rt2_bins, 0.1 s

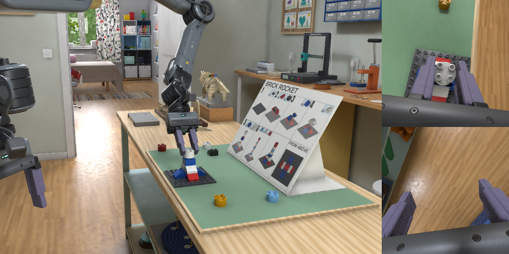R 532 -311 933, 7 10 -99, 22 -97 -8, 94. L 393 248 899, 65 -32 -69, -44 -90 0, 30. Base. Camera 1183 -525 1235, -69 68 -23, 70 71 0

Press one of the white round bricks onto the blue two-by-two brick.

0 128 128 128 128 128 128 0 127 129 125 129 129 128 255 128 128 128
